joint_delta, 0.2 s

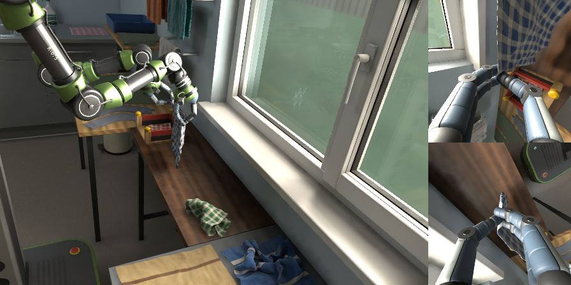R joints -21 19 90 -30 -82 -132, 602 -80 247, -1 0 -100, -87 50 1, 0, tips 0 -2 144, 12 -1 144, -12 8 147. L joints -16 7 104 -2 -103 15, 603 108 257, 74 0 -67, -67 0 -74, 0, tips 0 4 144, 12 -3 146, -12 -4 146. Torso joints 779. Base. Camera 154 -1192 822, 41 77 -48, 90 -42 10

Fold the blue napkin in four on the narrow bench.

R513513481504512493501t500528480i500480488m500473485 L496520475500505504501t500471480i500524485m500525486 B492505500
